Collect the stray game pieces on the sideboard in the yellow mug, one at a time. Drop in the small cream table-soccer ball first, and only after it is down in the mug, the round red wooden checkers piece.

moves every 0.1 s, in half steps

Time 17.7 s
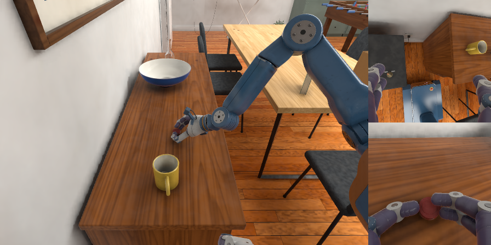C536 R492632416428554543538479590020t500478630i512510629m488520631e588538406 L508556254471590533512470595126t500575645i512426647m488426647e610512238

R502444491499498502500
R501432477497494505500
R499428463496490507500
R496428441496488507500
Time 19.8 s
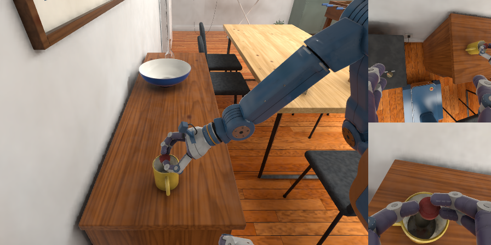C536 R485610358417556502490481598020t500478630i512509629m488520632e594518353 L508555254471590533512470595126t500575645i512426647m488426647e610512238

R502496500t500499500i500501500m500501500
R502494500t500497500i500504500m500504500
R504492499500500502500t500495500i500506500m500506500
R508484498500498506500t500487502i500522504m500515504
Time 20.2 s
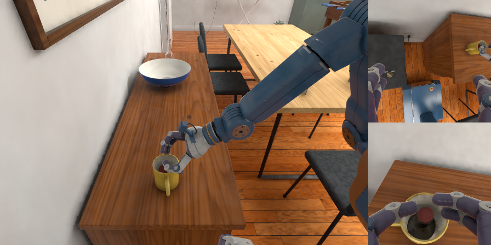C536 R485610358417556502490481598026t500475630i512513629m488523632e594518353 L508556254471590533512470595126t500575645i512426647m488426647e610512238

R512474497499494513500t500485509i500529516m500517513
R519462493499492521500t500485513i500525515m500513511
R529454491499490527500t500491510m500507507
R538446486498486533500i500505503m500504503
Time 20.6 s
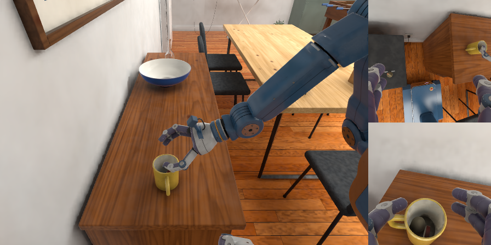C536 R488603357410544497487480597066t500457642i512542644m488540644e599516354 L508556254472590533512470595126t500575645i512426647m488426647e610512238

R544446485497484536500t500500502
R544448485497486536500
R540452486496486534500t500499500
R532460488497488530500t500499500
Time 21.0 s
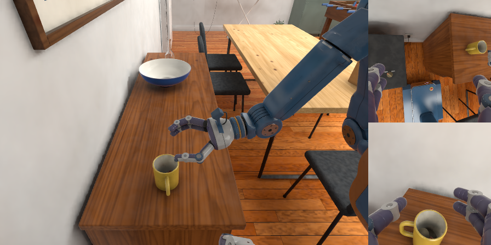C536 R496592353403521487483478596069t500457644i512543645m488543645e604513359 L508555254471590533512470595126t500575645i512426647m488426647e610512238

R523472492497492521500
R514484497499496513500
hold
hold
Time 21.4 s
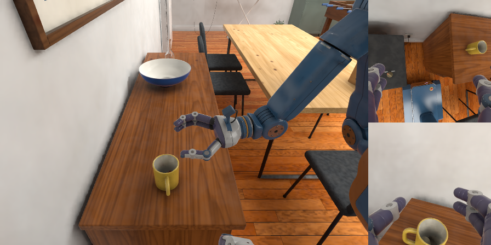C536 R499588352402510483481478596070t500456644i512543645m488543645e605513362 L508556254471590533512470595126t500575645i512426647m488426647e610512238

hold
hold
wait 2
R501498498
hold
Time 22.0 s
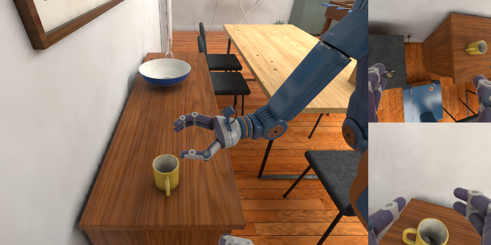C536 R499588352402510483481478596070t500456644i512543645m488543645e604513361 L508555254471590533512470595126t500575645i512426647m488426647e610512238

hold
hold
hold
hold
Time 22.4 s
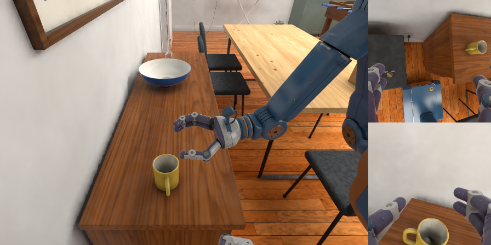C536 R499588352402510483481478596070t500456644i512543645m488543645e604513361 L508555254471590533512470595126t500575645i512426647m488426647e610512238

hold
hold
hold
hold
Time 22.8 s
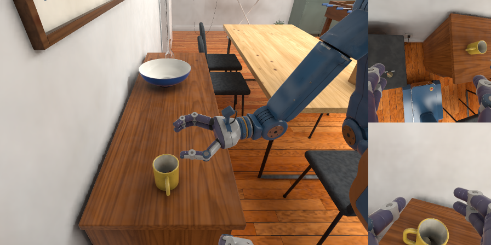C536 R499588352402510483481478596070t500456644i512543645m488543645e604513361 L508556254471590533512470595126t500575645i512426647m488426647e610512238

done
